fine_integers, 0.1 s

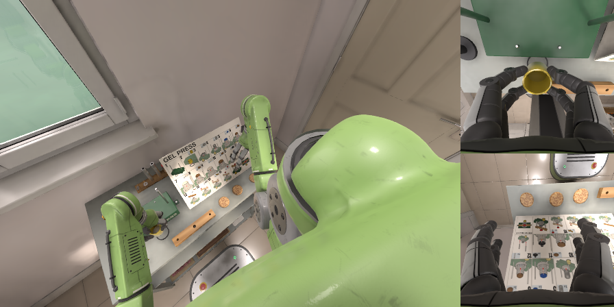R 380 -370 227, 0 0 -100, 0 100 0, 126, tips 18 -74 147, 18 74 147, -18 74 147, -18 -74 147. L 396 105 96, 0 0 -100, 2 -100 0, 29, tips 19 23 146, 18 -23 146, -18 -22 146, -18 23 146. Base. Camera 90 -46 814, 47 -36 -80, -61 -79 0
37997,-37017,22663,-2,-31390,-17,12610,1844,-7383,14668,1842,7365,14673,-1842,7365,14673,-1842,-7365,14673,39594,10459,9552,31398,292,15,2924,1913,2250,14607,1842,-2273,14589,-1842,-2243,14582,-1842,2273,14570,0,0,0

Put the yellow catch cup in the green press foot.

37957,-37019,22685,-1,-31404,-17,12610,1844,-7381,14669,1842,7362,14675,-1842,7362,14675,-1842,-7362,14674,39605,10474,9203,31397,294,22,1457,1844,1109,14236,1842,-490,13990,-1842,-470,13985,-1842,477,13970,-4,1,-1
